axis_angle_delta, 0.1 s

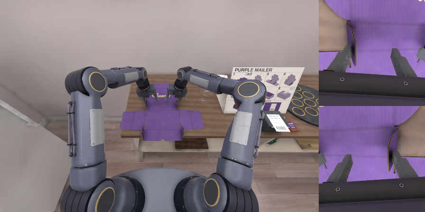R 592 -86 873, 0 23 -97, 1 -97 -23, 73. L 591 56 874, 1 -23 -97, 1 -97 23, 71. Base. Head 0 52. Camera 49 0 1512, 61 0 -79, 0 -100 0

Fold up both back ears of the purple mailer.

right position: 0.0 0.9 -1.3; rotation: 1.00 -0.02 0.00 6.2; gripper: 5.3
left position: 0.1 -0.9 -1.4; rotation: -1.00 0.00 0.01 6.2; gripper: 5.2
base: 0.0 0.0 0.0
head: -0.1 0.0
